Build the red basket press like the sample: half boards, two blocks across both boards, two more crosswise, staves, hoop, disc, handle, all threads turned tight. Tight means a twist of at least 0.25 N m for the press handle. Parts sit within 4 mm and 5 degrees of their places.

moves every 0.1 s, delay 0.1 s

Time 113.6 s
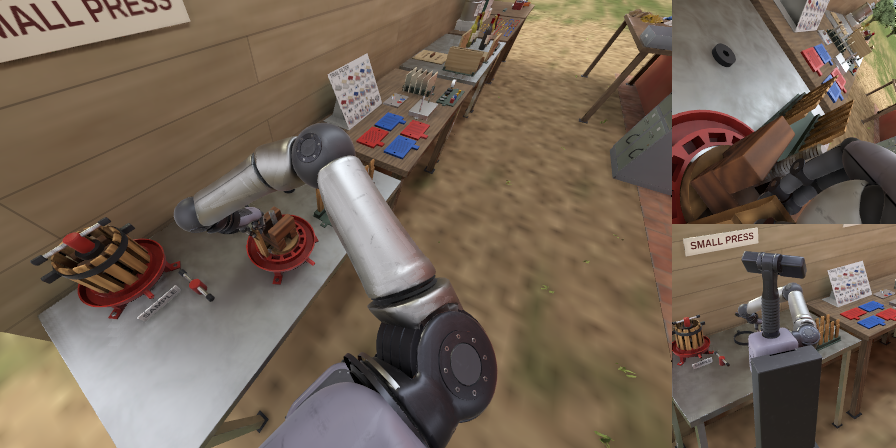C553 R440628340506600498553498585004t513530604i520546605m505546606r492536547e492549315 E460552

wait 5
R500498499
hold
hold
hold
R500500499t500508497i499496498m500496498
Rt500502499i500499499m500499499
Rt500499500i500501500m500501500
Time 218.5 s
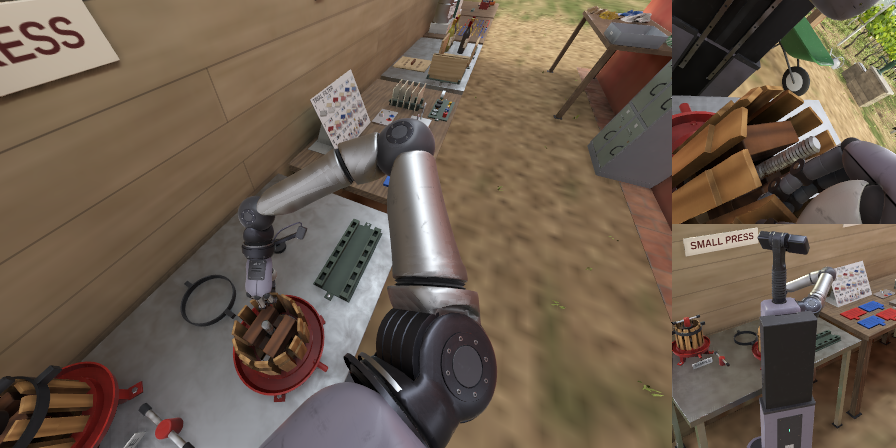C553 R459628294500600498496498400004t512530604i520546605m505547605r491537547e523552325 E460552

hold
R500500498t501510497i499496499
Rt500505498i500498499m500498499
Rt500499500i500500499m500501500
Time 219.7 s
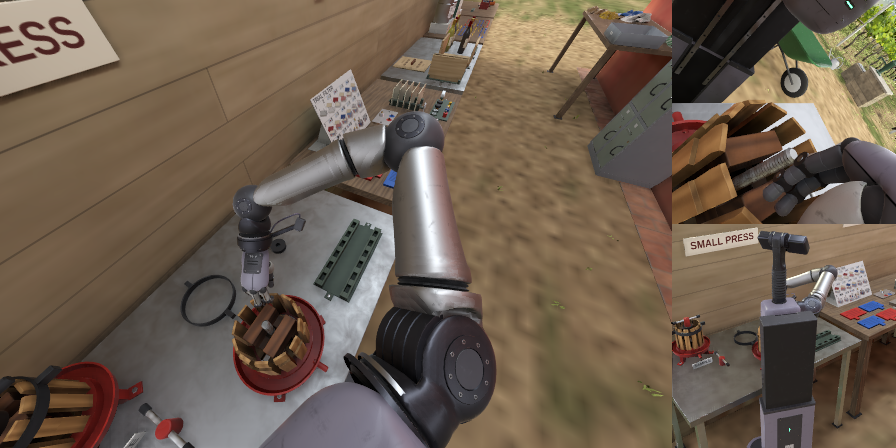C553 R459619294499600498495498400019t513524604i520555605m505555605r491535551e525549323 E460552

R499488499r500499504
hold
hold
hold
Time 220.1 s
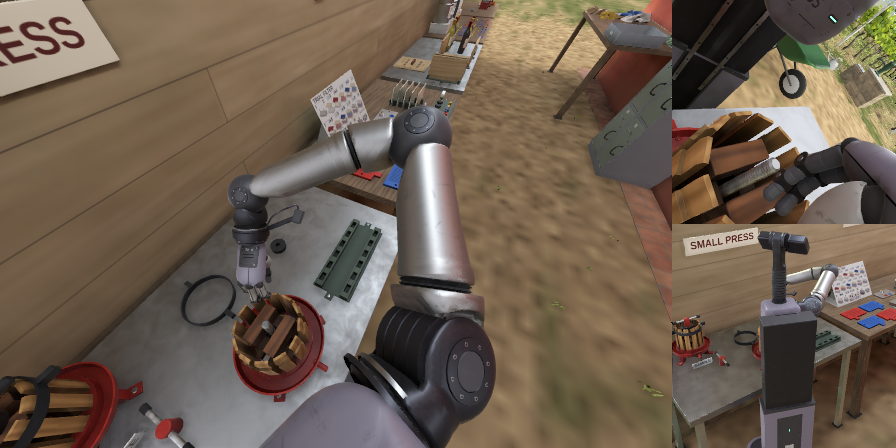C553 R459614294500600498496498400019t513524604i520555605m505555605r491534555e526546322 E460552

hold
B499500505
B497501516
B495502528
B493502540
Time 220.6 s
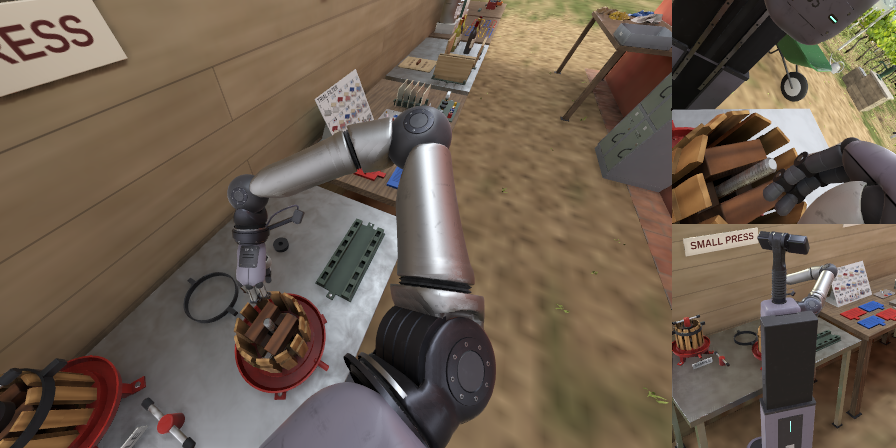C553 R459614294500600498496498400019t513524604i520555605m505555605r491534555e526546322 E460552

B491502551
B489503560
B487504567
B486504573
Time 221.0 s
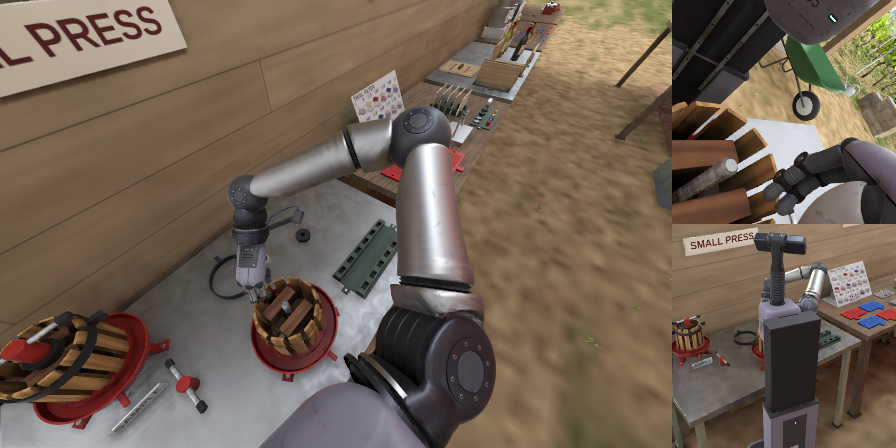C553 R459614294500600498496498400019t513524604i520555605m505555605r491534555e528546322 E460552

B486503578
B486503580
B485503580
B485504577
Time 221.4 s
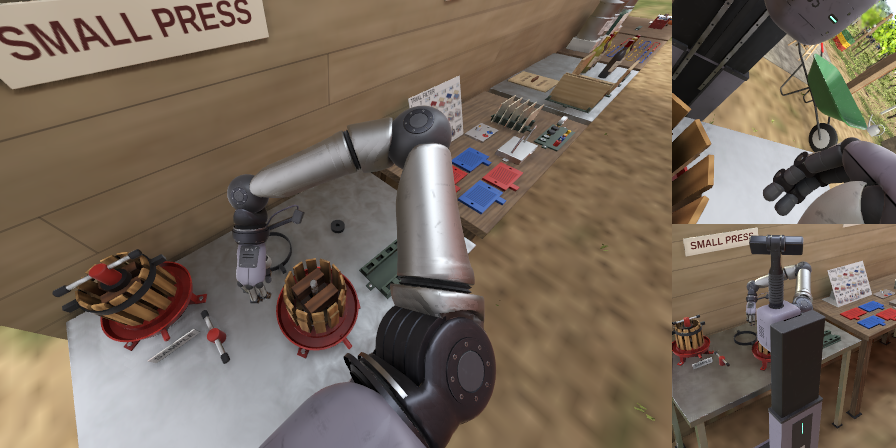C553 R459614294500600498496498400019t513524604i520555605m505555605r491534555e529546323 E460552

B486504573
B488503567
B489502560
B491502551
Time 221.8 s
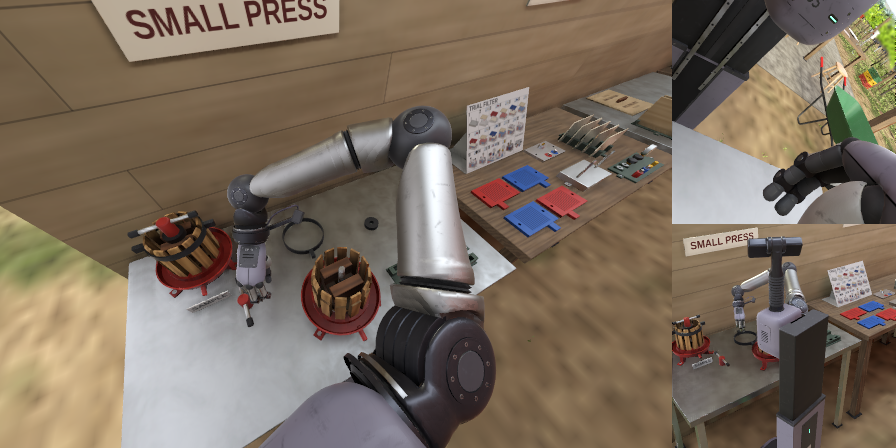C553 R459614294500600498496498400019t513524604i520555605m505555605r491534555e526546323 E460552

B493502540
B495502528
B497501516
hold
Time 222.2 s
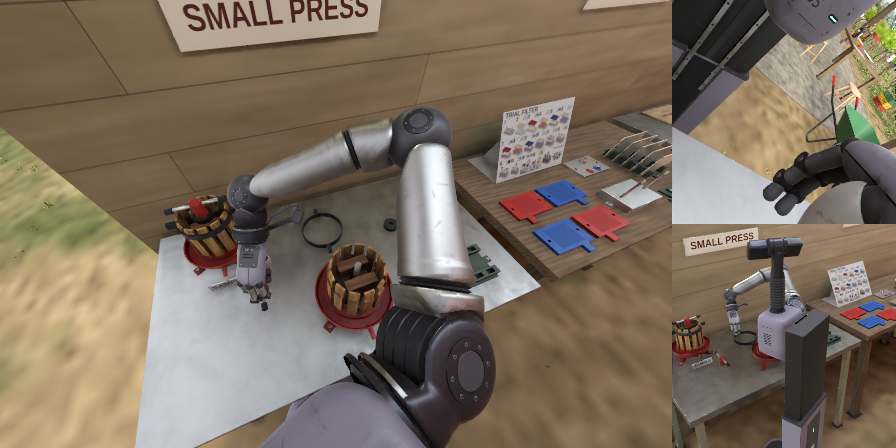C553 R459614294500600498496498400019t513524604i520555605m505555605r491534555e526546323 E460552

hold
hold
hold
hold
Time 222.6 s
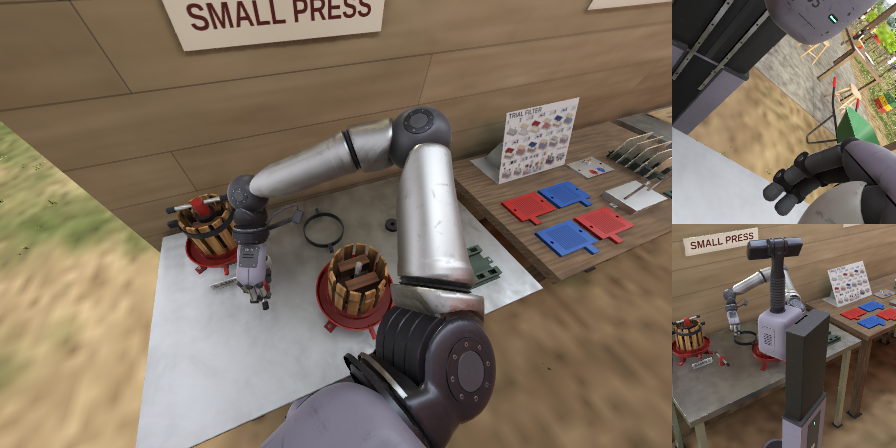C553 R459614294500600498496498400019t513524604i520555605m505555605r491534555e526546322 E460552

R504503507501509499500t500499500i500501500m500501500
R510509517503519498500
R518516529505530497500
R522521536506538496500
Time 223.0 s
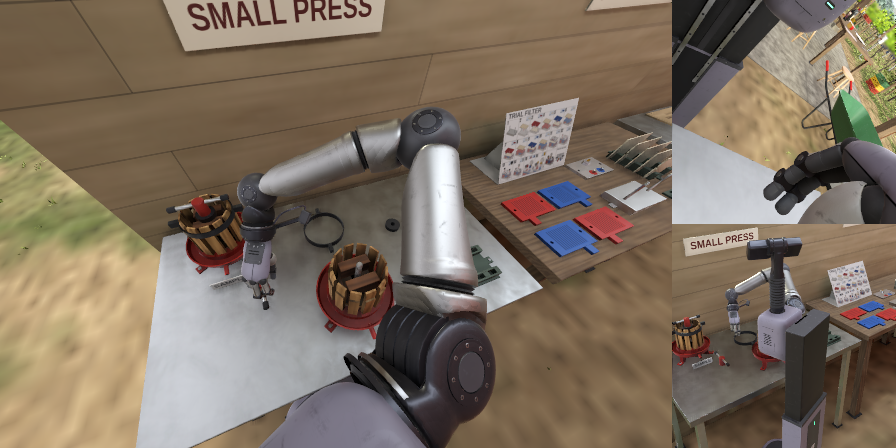C553 R461616298501600500482500402020t513523604i520556605m506556605r491534555e530546323 E460552

R525523540506542495500
R525524542506544495500
R524524543506545494500
R524525543506545494500
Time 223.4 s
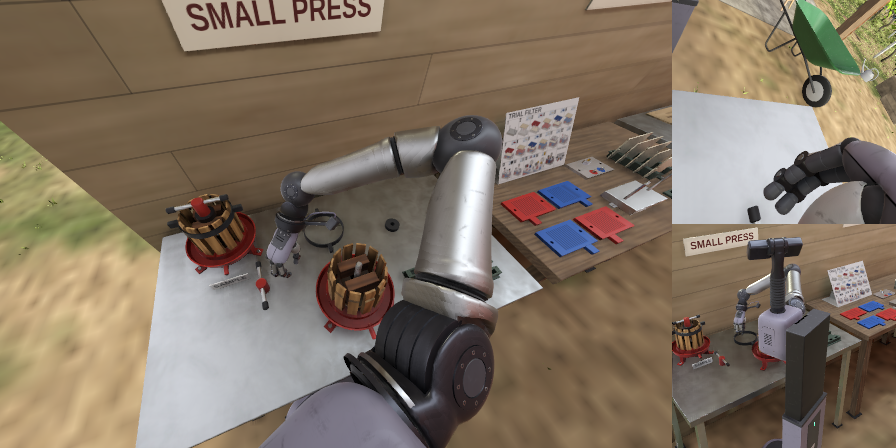C553 R470625313508600505436509423021t513523604i520556605m506556605r491534555e543548320 E460552

R524525543505545494500e522502491
R525525544504544493500e514499493
R525525544503545493500
R525525545502545492500
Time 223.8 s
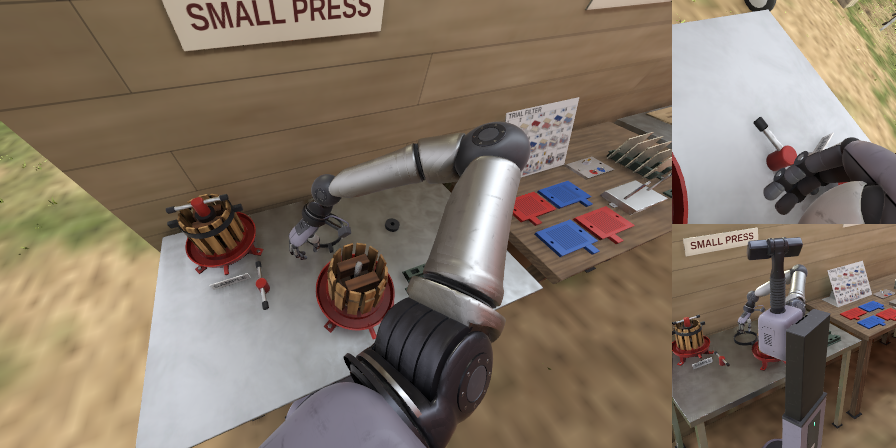C553 R479634329518598502407518468021t513523604i520556605m506556605r491534555e552549317 E460552

R524524545501545492500
R524524545500544492500
R525524545499544492500
R526525545499545492500
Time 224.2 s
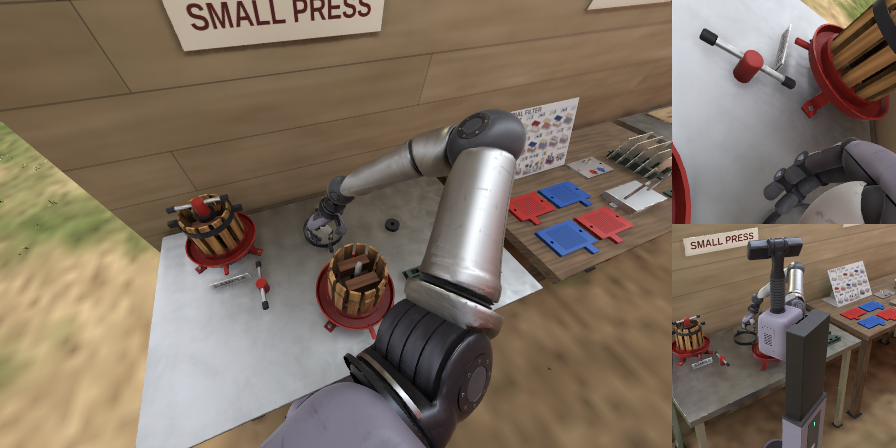C553 R488643344526596490406527521021t513523604i520556605m506556605r491534555e547545317 E460552

R525528545499545492500
R523530542499541492500
R517533530499529494500
R509532516500517497500
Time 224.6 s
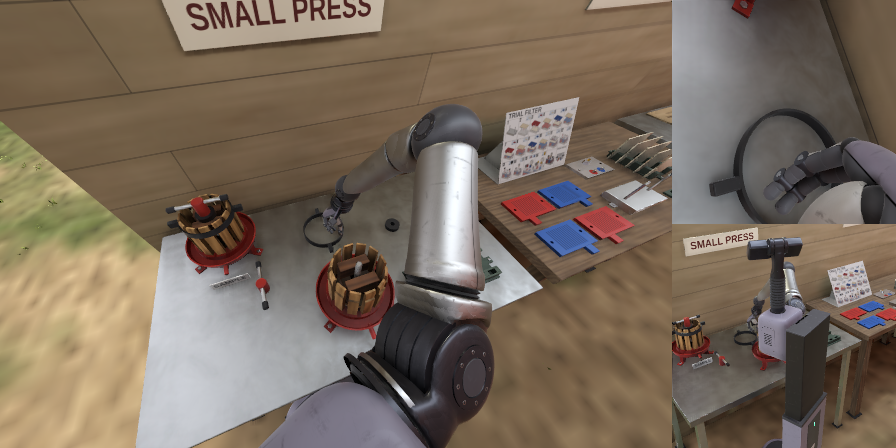C553 R497653359526593474432536564021t513523604i520556605m506556605r491534555e535545321 E460552

R504523505
hold
hold
hold
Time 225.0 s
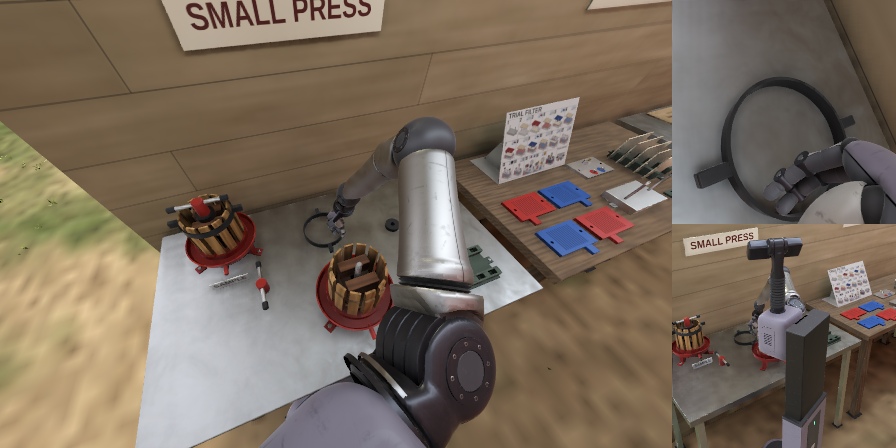C553 R499660362525593472439537570021t513523604i520556605m506556605r491534555e530551324 E460552

hold
R499499499
R497504500
R494511501
R493519502499501500500
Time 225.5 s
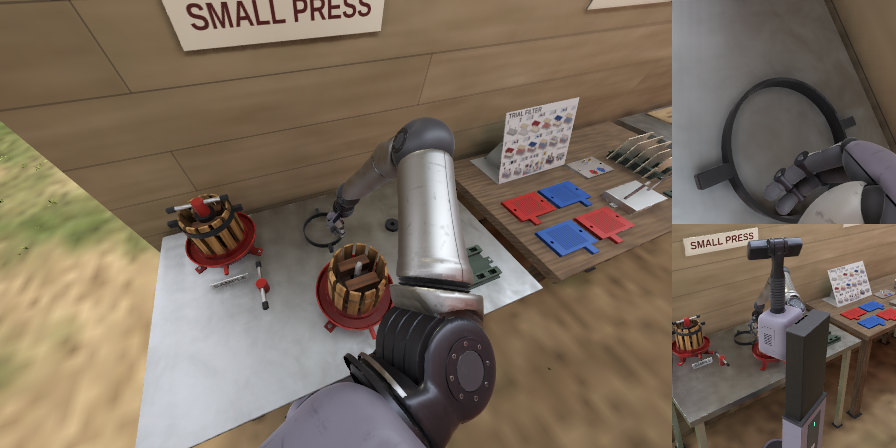C553 R498661362525593472439537570021t513523604i520556605m506556605r491534555e529551324 E460552

R493525502
R495526501
R497523500
R499517499t500505500i500496500m500496500
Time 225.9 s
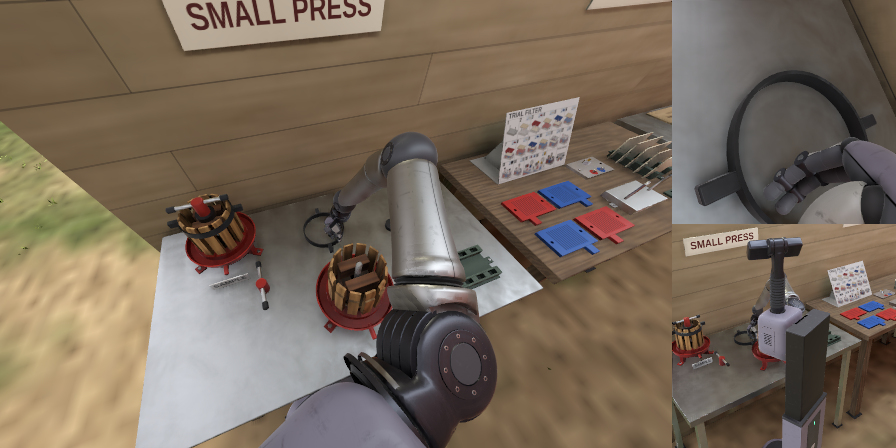C553 R496669363524592471440538570021t513523604i520556605m506556605r491534555e526558326 E460552

hold
R500503499i500495500m500496500
Rt500504500i500495500m500495500
Rt500504500i500495500
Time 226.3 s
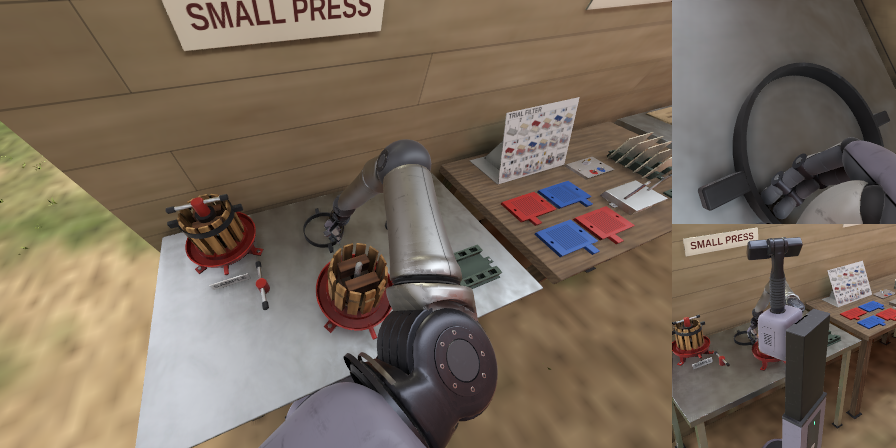C553 R496673363524593471440538570011t513528604i520550605m506551605r491534555e525562327 E460552

Rt500504500i500495500m500495500
Rt500504500i500495500m500495500
Rt500504500m500495500
Rt500502500i499499500m500499500
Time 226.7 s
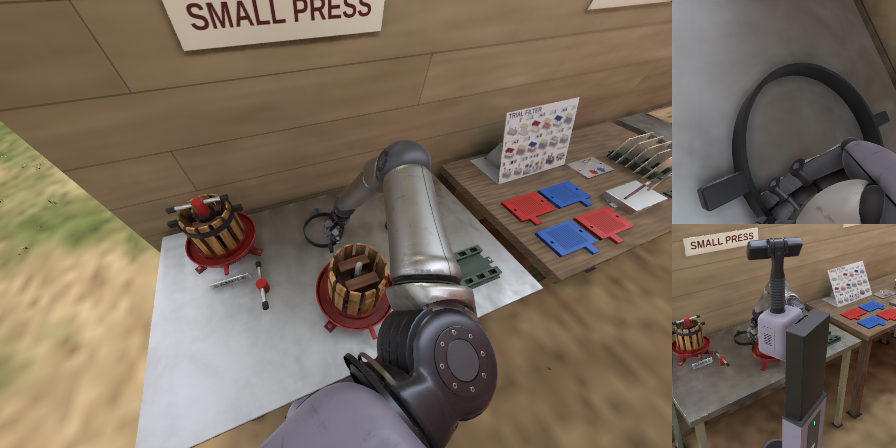C553 R496673363524593471440538570002t513531605i521546606m506546606r491534555e525562327 E460552

Rt501507497i499497498m499498498
R500500498t501513495i498494497m499495497r500500497
Rt502517493i498491497m499492496
R502499502501496500500t502515494i498492497
R508499507501490500500i498492497r500500498e523511500
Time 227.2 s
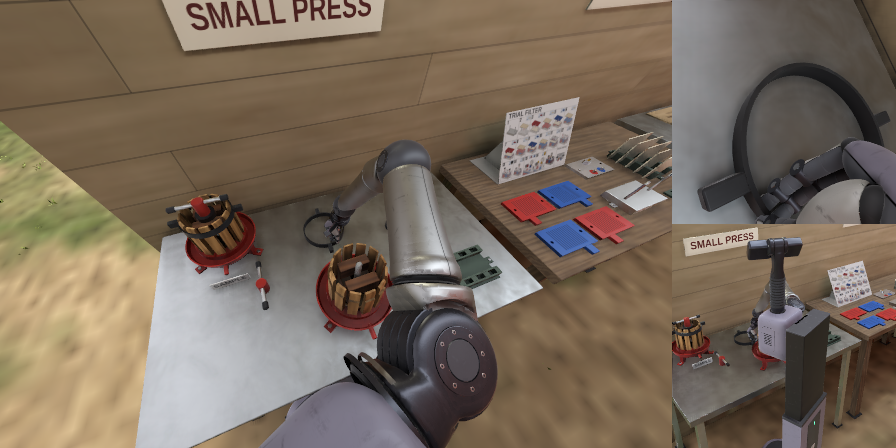C553 R496673363524593471440538570000t513533604i520545605m505546605r491534553e525562327 E460552

R514499515501482500500t502516494r500500498e533521500
R520499522500476500500r500500498
R522499528500471500500
R521499531500469499500t501516493r500501498
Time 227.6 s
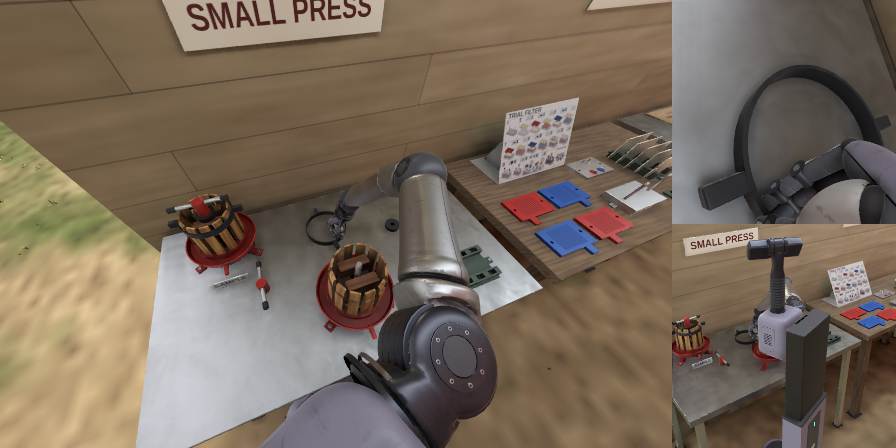C553 R501673369530593478425537555000t513533604i519545605m505545605r491534550e534568327 E460552

R518499533500469499500
R514499534500469500500
R509499532500472500500r500501498
R505498526501476500500
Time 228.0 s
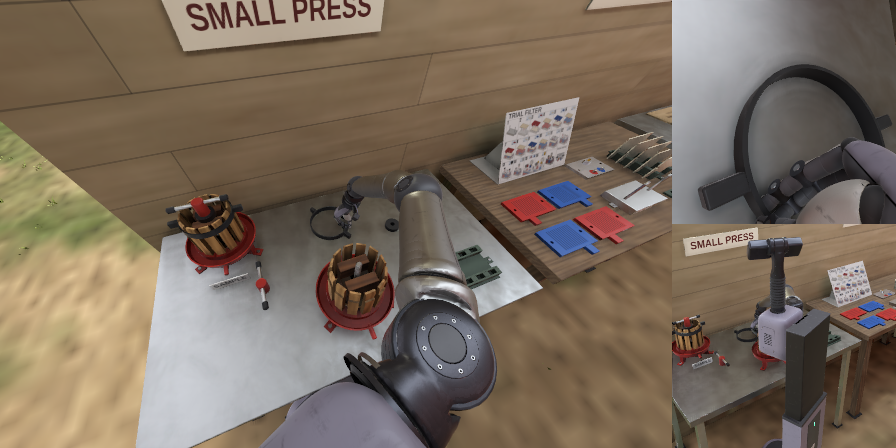C553 R508673383537593491410538520000t513533604i519545605m505545605r491535548e534583326 E460552

R502499517501483500500t500508497i499496498m500497498r500500499
R501499509t500500501i500499500m500500501r500499501
Rt500499500i500501500m500502500
Rt500498500i500503500m500503500
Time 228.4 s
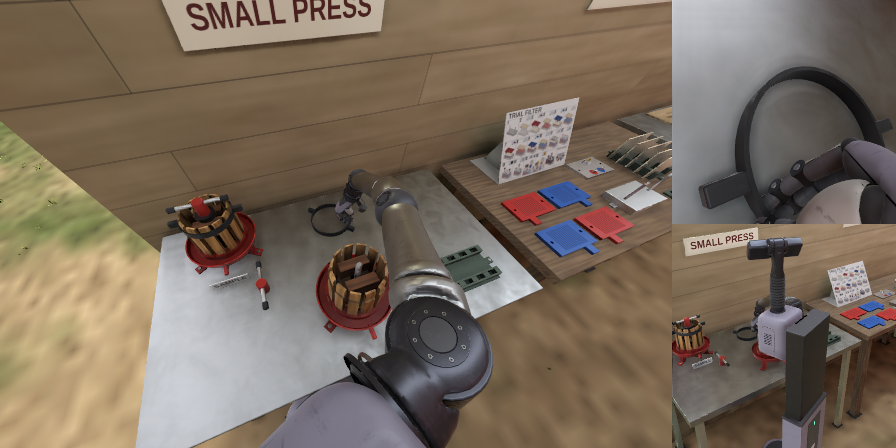C553 R509673387537593497407537507002t513531605i520546605m505546605r491535548e528589326 E460552

Rt500497499i500504500m500504500
Rt500495499i500506500m500505500r500500502
R500493499t500497500m500504500r500499504
R500481498501501501500t500498500m500503500r500499505
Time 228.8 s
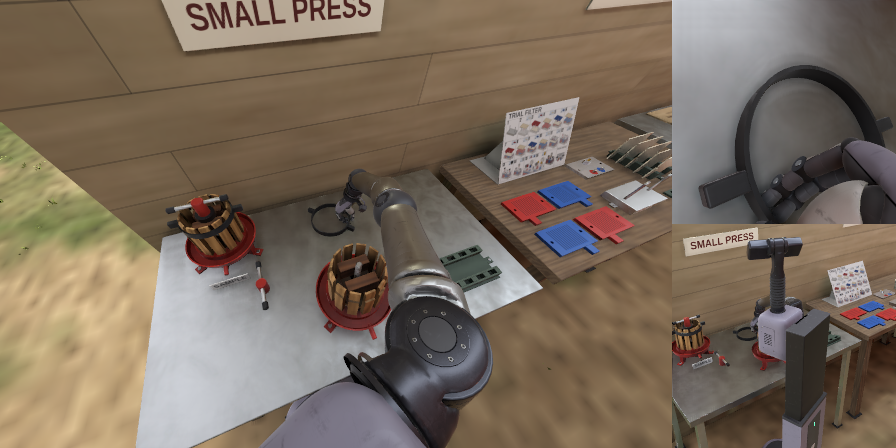C553 R509673388537593497408538507012t512527604i520551605m505551605r491534550e527589326 E460552

R501474496502504506500r500499504
R504476491504509513500r500500503
R505482486505514520500t500491500i500508500m500509500
R506487484506516524500t500484500i500516500m500516500
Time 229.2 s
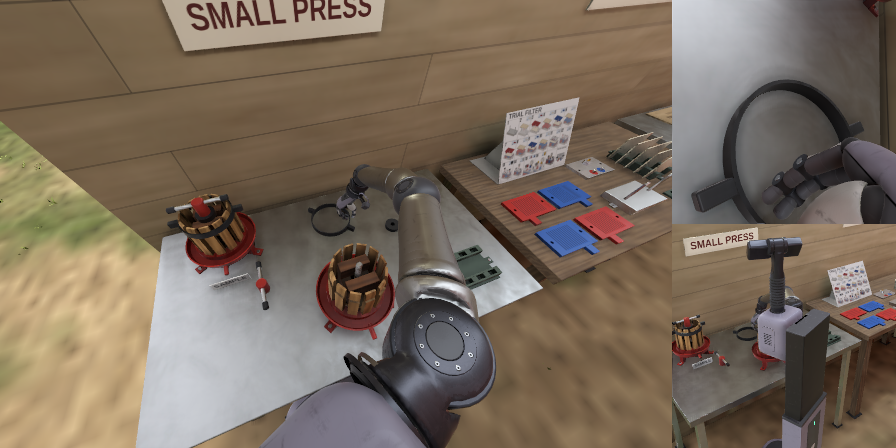C553 R509666386529596498405529514014t513526604i520553605m505553605r491534555e536581326 E460552

R505489483507517526500
R504490484507517526500t500491500
R504491485506516523500
R504492488505513518500
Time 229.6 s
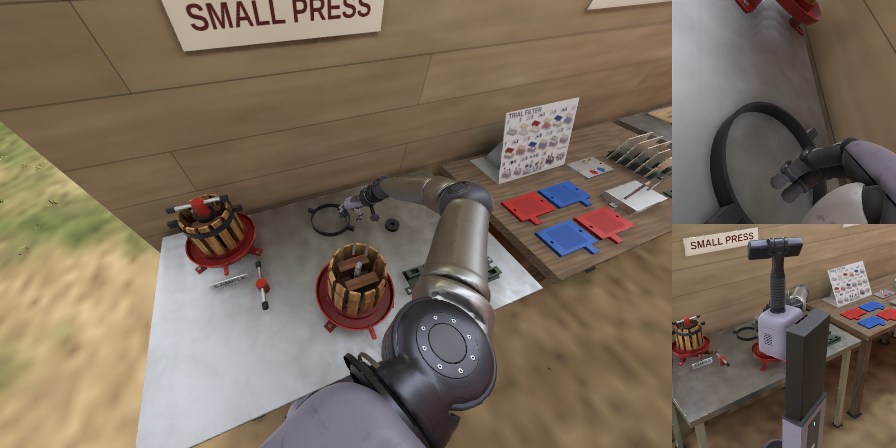C553 R510663381498600503406497535044t512511604i520568605m505568605r491534555e556578319 E460552

R503495492504508512500
R501497496502504506500
hold
hold
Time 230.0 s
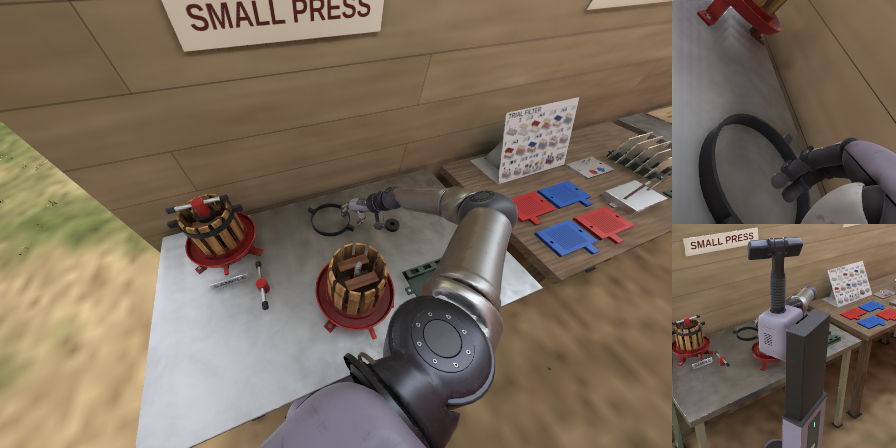C553 R510661379485598508412483544046t512510604i520568605m505568605r491534555e565579314 E460552

hold
R499512499500503500500
R499525499500505500500
R499533499
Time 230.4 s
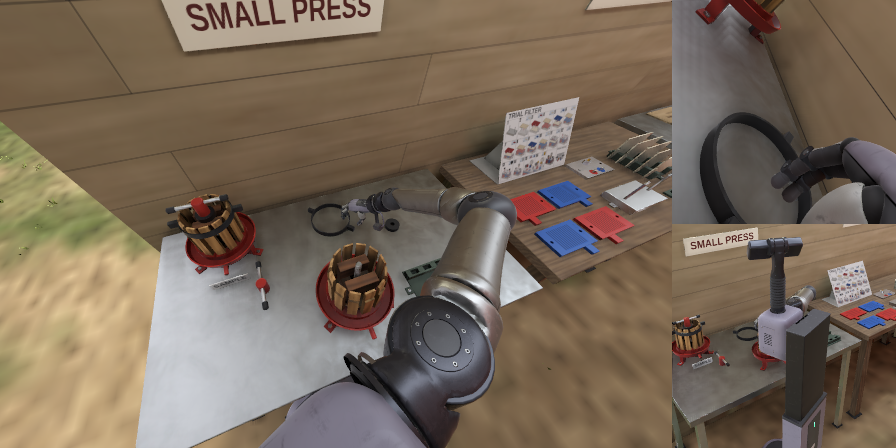C553 R510665379485598508413483546046t512510604i520568605m505568605r491534555e564580315 E460552

R499531499t500505500i500496500m500496500
R499521499500501500500t500506500i500495500m500495500
R499510499i500495500m500495500
Rt500504500i500495500m500495500
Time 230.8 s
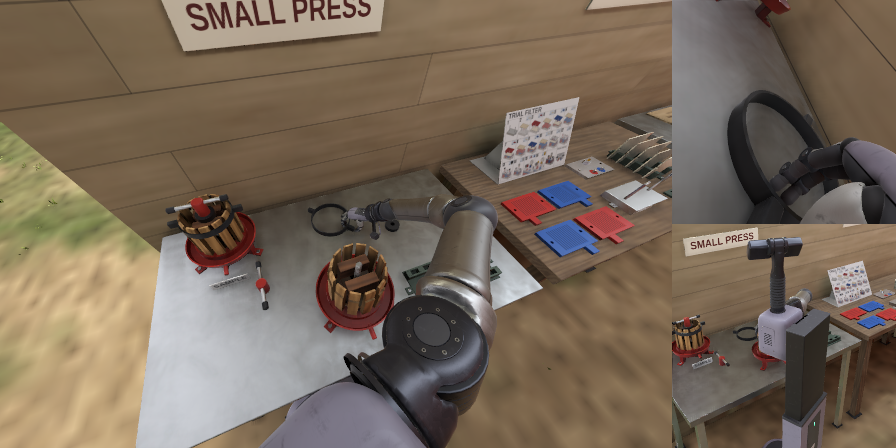C553 R510674379485598508414483548036t512515604i520564605m505564605r491534555e560585316 E460552

Rt500504500i500495500m500495500
Ri500495500m500495500
Rt500504500i500495500m501500500
Ri500498499m500498499
Rt501514497i499494498m500494498r500500498
Rt502522493i499489497m499489496
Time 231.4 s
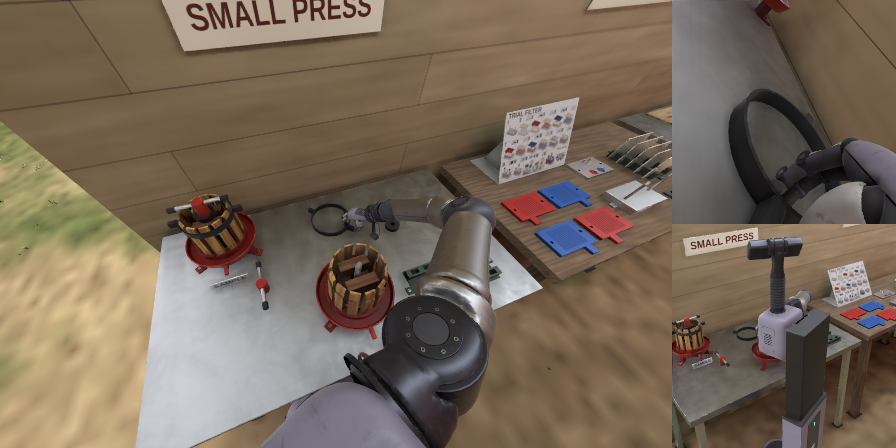C553 R510674379485598508414483548029t513519604i520560605m505560605r491534555e560585316 E460552

Rt502524492i499487497m500488496r500500498
Rt502524492i499486497m500487496r500500498
Rr500500498
Rr500500498
R499492499r500500498
R499478499
R499459499r500501498
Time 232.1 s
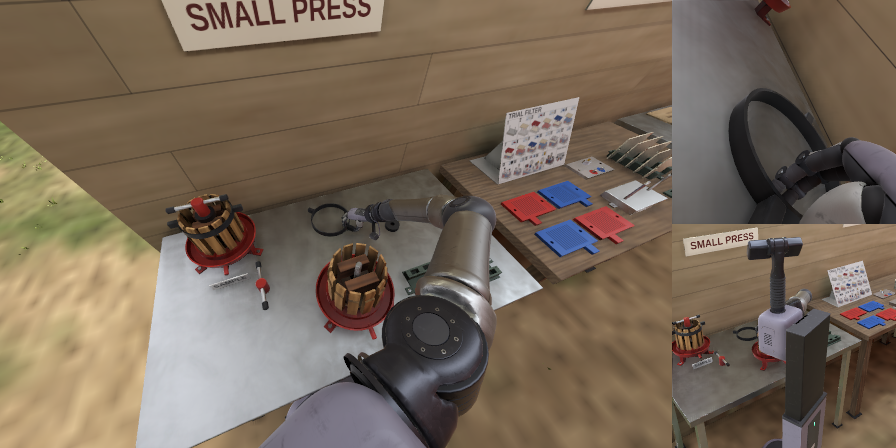C553 R510674379485599508414483548027t513520604i520559606m506559605r491534551e560584316 E460552

R500441499
R500428498m499486494r500501498
R500422498
R500421499
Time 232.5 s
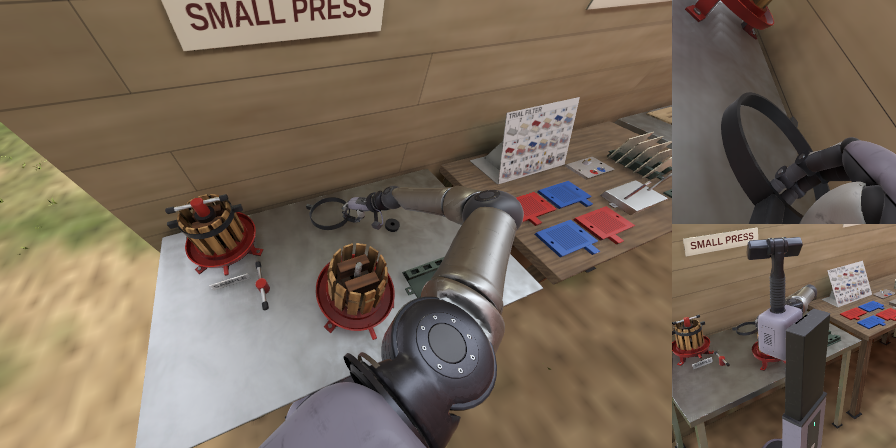C553 R510653379486599508414484548027t512521604i520560606m506560606r491535548e571576309 E460552

R500421499t504523492i498485495m498485493r500501499
R500422500
R499424499
R499432499
